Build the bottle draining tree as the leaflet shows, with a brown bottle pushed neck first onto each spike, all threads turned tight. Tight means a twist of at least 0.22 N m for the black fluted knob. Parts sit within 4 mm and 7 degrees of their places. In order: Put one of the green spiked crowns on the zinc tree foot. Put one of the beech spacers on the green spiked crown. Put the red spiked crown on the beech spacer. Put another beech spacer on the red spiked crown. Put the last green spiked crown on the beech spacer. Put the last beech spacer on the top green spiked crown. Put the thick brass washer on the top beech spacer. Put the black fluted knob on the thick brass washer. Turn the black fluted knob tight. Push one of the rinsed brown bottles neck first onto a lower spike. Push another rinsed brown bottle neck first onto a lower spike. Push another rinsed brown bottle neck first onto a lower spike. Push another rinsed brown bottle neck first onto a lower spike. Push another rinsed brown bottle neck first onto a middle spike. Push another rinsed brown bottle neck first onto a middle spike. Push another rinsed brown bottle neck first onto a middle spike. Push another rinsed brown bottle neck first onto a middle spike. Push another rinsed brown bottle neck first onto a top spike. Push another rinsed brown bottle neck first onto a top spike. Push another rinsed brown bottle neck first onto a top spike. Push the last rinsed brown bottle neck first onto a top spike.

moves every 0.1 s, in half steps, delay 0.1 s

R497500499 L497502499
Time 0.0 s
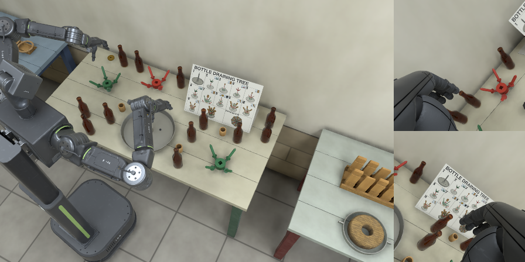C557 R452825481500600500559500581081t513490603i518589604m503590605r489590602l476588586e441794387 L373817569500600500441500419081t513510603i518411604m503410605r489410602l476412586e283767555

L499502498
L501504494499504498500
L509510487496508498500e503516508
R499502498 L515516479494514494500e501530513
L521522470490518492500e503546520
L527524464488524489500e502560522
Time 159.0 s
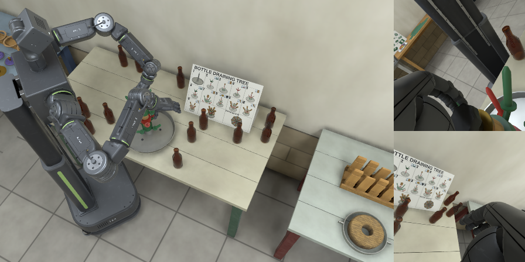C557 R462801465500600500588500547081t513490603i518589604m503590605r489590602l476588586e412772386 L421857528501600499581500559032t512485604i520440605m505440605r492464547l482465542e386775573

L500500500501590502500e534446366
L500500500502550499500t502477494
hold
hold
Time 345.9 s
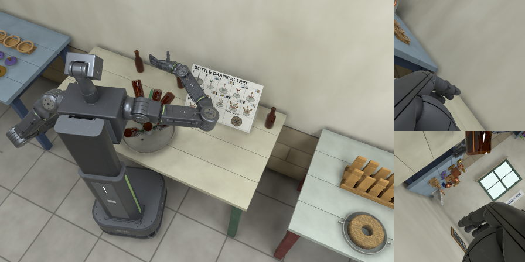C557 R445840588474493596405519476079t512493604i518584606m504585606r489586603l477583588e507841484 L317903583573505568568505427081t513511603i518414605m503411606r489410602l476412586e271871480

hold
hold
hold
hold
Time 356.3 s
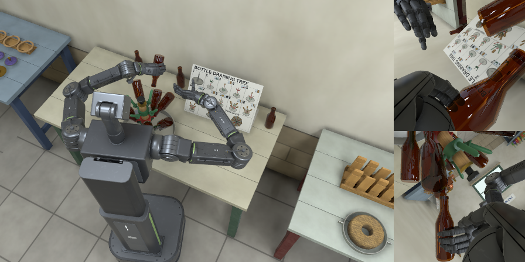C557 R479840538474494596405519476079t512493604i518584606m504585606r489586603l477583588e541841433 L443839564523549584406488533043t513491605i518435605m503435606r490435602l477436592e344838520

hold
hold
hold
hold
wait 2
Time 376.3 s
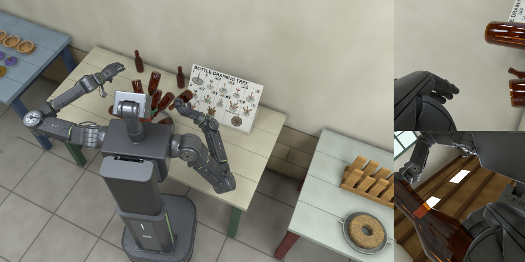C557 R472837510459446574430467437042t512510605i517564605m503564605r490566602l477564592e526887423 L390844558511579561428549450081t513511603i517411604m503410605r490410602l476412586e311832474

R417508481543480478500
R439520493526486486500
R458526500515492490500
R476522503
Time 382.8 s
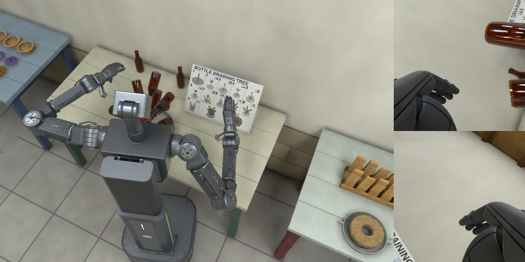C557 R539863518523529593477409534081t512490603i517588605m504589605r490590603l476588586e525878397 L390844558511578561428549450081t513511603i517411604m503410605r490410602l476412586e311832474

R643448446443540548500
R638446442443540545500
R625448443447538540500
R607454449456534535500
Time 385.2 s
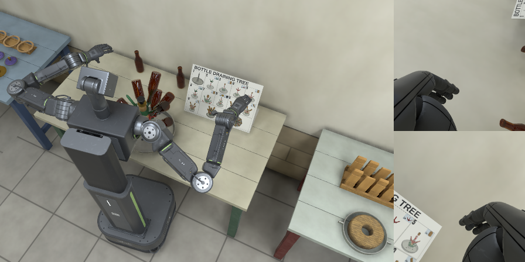C557 R546849510531584545547445569081t512490603i517588605m504589605r490590603l476588586e499855409 L368844595520579558422549462081t513511603i517411604m503410605r490410602l476412586e279832520

B520543480
B517535484
B512526489
B507515494
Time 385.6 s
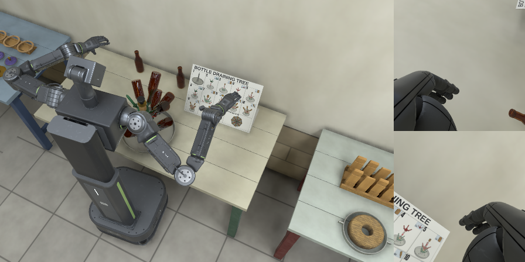C557 R535849514534584543551445566081t512490603i517588605m504589605r490590603l476588586e481855417 L361844609524579557420549466081t513511603i517411604m503410605r490410602l476412586e267832541

hold
B500501499
hold
B501502499
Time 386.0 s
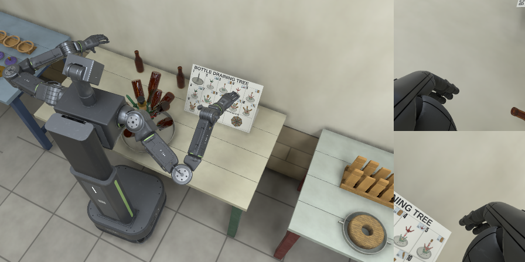C557 R534849514534584543552445566081t512490603i517588605m504589605r490590603l476588586e477855418 L361844611524579557419549467081t513511603i517411604m503410605r490410602l476412586e265832545

B502504498
B502505498
B503505498
B503506497
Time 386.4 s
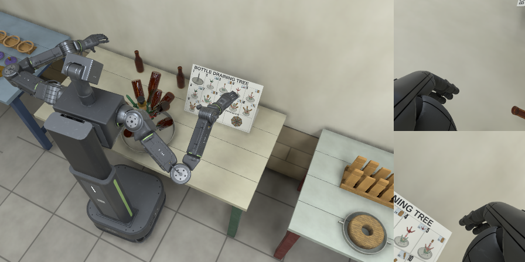C557 R532849515534584543552445566081t512490603i517588605m504589605r490590603l476588586e476855419 L360844612524579557419549467081t513511603i517411604m503410605r490410602l476412586e264832547

B503507497
B503507497
B504508496
B504509496
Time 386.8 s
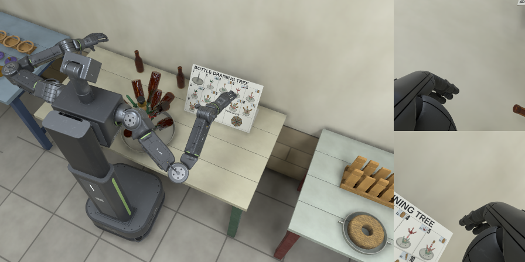C557 R530849516535584542553445565081t512490603i517588605m504589605r490590603l476588586e473855420 L359844615525579557419549468081t513511603i517411604m503410605r490410602l476412586e263832550

B504509496
B504509496
B504509496
B505510496
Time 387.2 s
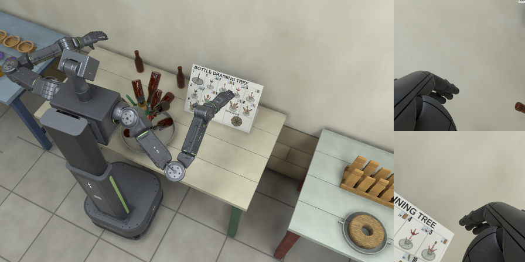C557 R528849517535584542553445564081t512490603i517588605m504589605r490590603l476588586e470855422 L358844618525579556418549469081t513511603i517411604m503410605r490410602l476412586e261832555

B505510495
B504510495
B504510496
B504509496
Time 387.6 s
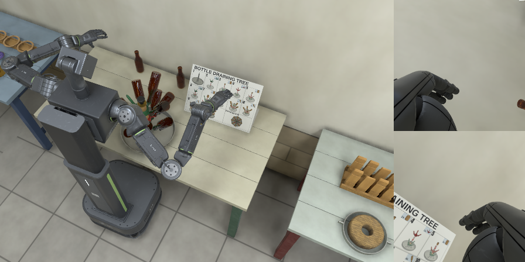C557 R525849518536584541554445564081t512490603i517588605m504589605r490590603l476588586e466855424 L357844621526579556418549470081t513511603i517411604m503410605r490410602l476412586e259832559

B504509496
B504509496
B504508496
B504507496
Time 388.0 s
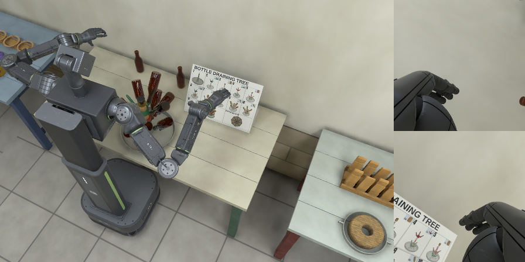C557 R523849519536584541555445563081t512490603i517588605m504589605r490590603l476588586e462855426 L355844625527579556418549471081t513511603i517411604m503410605r490410602l476412586e257832564

B503507497
B503507497
B503506498
B502505498
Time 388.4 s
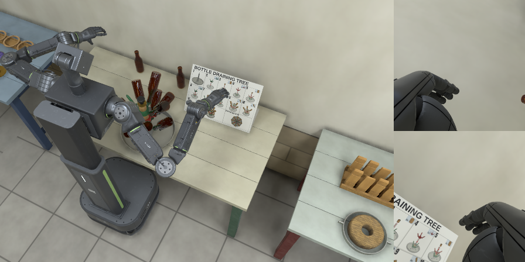C557 R521849520537584541556445562081t512490603i517588605m504589605r490590603l476588586e459855428 L354844627527579556417549472081t513511603i517411604m503410605r490410602l476412586e255832567

B502504498
hold
B501502499
hold
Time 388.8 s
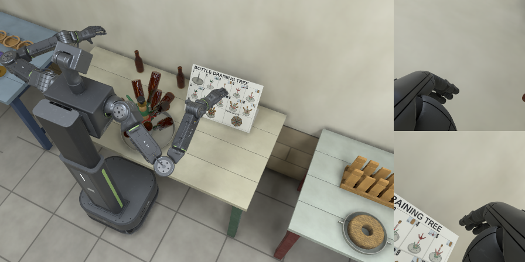C557 R520849521537584540556445562081t512490603i517588605m504589605r490590603l476588586e458855429 L354844628528579555417549472081t513511603i517411604m503410605r490410602l476412586e255832569

hold
hold
B500501500
hold
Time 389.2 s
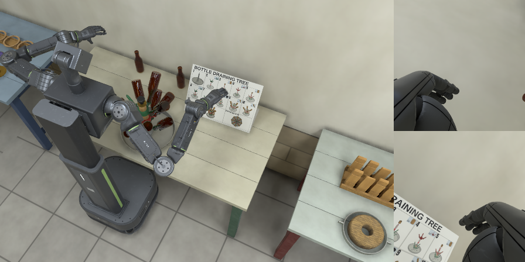C557 R520849521537584540556445562081t512490603i517588605m504589605r490590603l476588586e457855429 L354844629528579555417549472081t513511603i517411604m503410605r490410602l476412586e254832570

B501502499
B502503499
B502503498
B501503498
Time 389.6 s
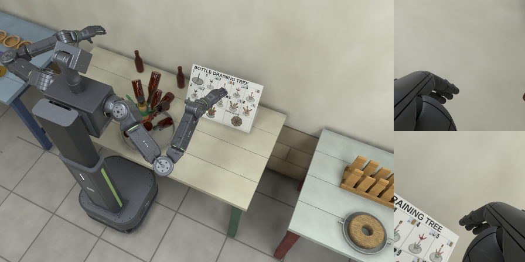C557 R519849521537584540556445562081t512490603i517588605m504589605r490590603l476588586e456855429 L354844629528579555417549473081t513511603i517411604m503410605r490410602l476412586e254832571

B501504498
B502504499
B502504498
B502505498
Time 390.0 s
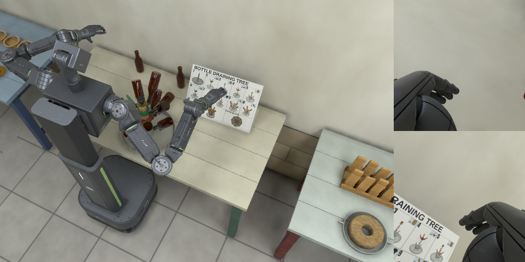C557 R518849522537584540556445562081t512490603i517588605m504589605r490590603l476588586e455855430 L353844631528578555417549473081t513511603i517411604m503410605r490410602l476412586e253832572

B502505498
B502505498
B502505498
B503505498
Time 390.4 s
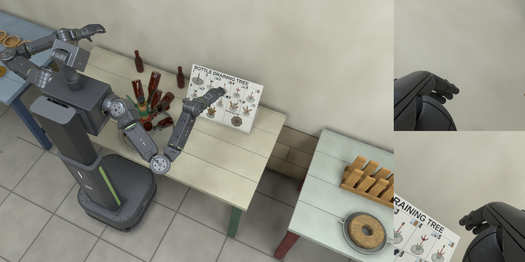C557 R517849522537584540557445561081t512490603i517588605m504589605r490590603l476588586e453855431 L352844632529579555417549474081t513511603i517411604m503410605r490410602l476412586e252832575

B503504498
B502504498
B502505498
B502505498
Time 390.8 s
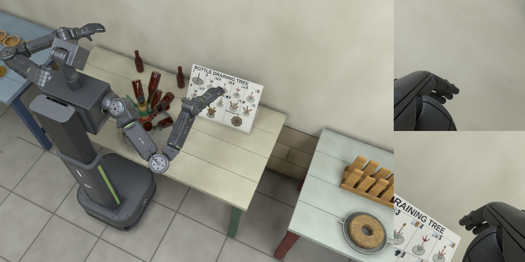C557 R516849523538584540557445561081t512490603i517588605m504589605r490590603l476588586e451855432 L352844634529579555417549474081t513511603i517411604m503410605r490410602l476412586e251832577

B502504498
B502503498
B501503498
B501503499
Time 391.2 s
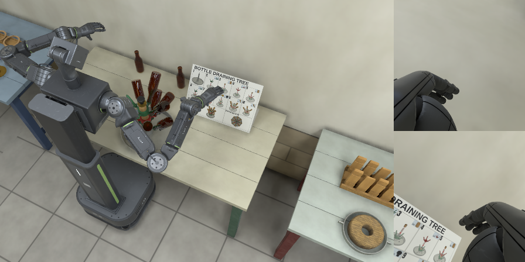C557 R515849524538584539558445561081t512490603i517588605m504589605r490590603l476588586e450855433 L352844636529579555416549475081t513511603i517411604m503410605r490410602l476412586e251832579

B501503499
B501502499
B501502499
hold
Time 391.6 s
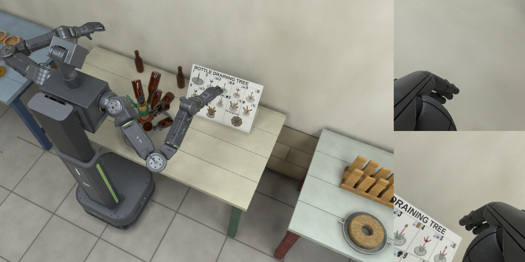C557 R514849524538584539558445561081t512490603i517588605m504589605r490590603l476588586e449855434 L351844637529579554416549475081t513511603i517411604m503410605r490410602l476412586e250832581

hold
hold
hold
hold
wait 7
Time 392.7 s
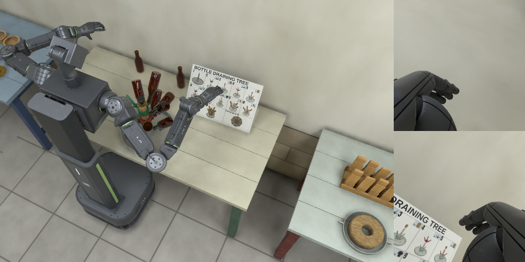C557 R514849524538584539558445561081t512490603i517588605m504589605r490590603l476588586e448855434 L351844637529579554416549475081t513511603i517411604m503410605r490410602l476412586e250832581

hold
L504518502492498491500
L511538507480494479500
L521566511466490465500
L528586515454486453500
L533604519444482445500
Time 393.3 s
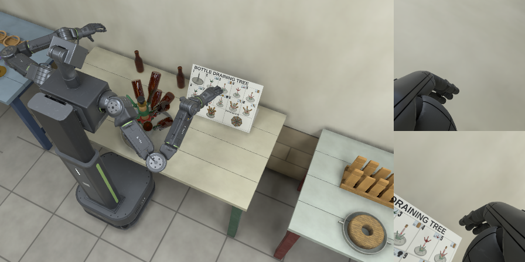C557 R514849524538584539558445560081t512490603i517588605m504589605r490590603l476588586e448855434 L353849637536580548422554468081t513511603i517411604m503410605r490410602l476412586e251835581

L536614520438480439500
L539620521436480436500
L538622519438480435500
L538624519438480435500
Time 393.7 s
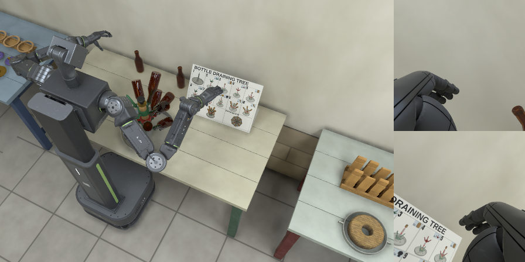C557 R514849524538584539558445561081t512490603i517588605m504589605r490590603l476588586e448855434 L360866640558577526446561442081t513511603i517411604m503410605r490410602l476412586e256852580

L538624519438478435500
L539626518436478436500
L541628517435478434500
L542628518435480434500
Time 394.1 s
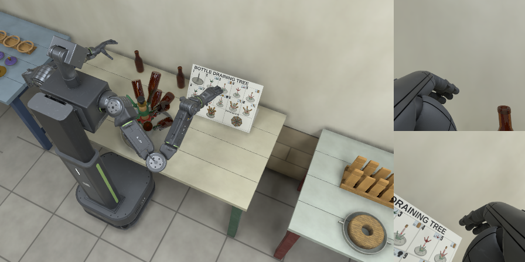C557 R514849524538584539558445561081t512490603i517588605m504589605r490590603l476588586e448855434 L367886643582557509475550417081t513511603i517411604m503410605r490410602l476412586e266871575

L541626517436480436500
L538616516442480442500
L535602514449482449500
L528578511461486461500
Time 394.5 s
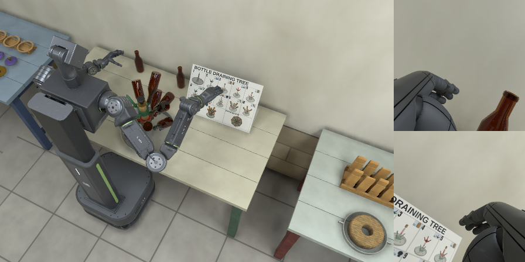C557 R514849524538584539558445561081t512490603i517588605m504589605r490590603l476588586e448855434 L375905645597526504498521402081t513511603i517411604m503410605r490410602l476412586e278879575

L520556509473490472500
L510532505483494485500
hold
hold
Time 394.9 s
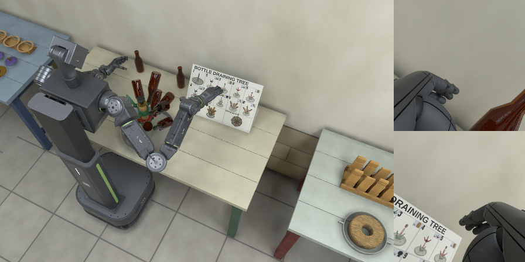C557 R514849524538584539558445561081t512490603i517588605m504589605r490590603l476588586e448855434 L379915647599508507507502400081t513511603i517411604m503410605r490410602l476412586e287882577

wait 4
L500502500
hold
L498502501
L498502501
